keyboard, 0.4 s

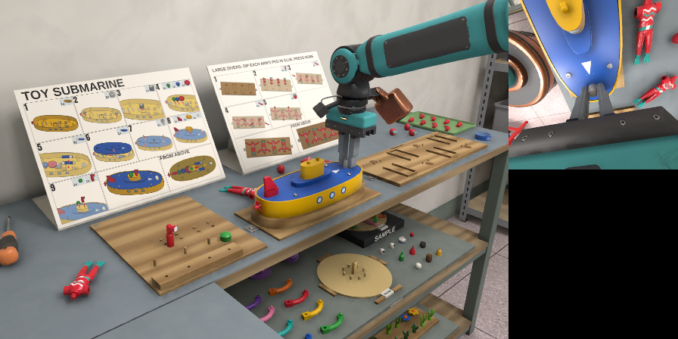R 218 388 1011, 0 100 0, -64 0 77, 16. Base. Camera 460, 0 38 93, 100 1 0

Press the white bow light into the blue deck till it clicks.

> r1 x16
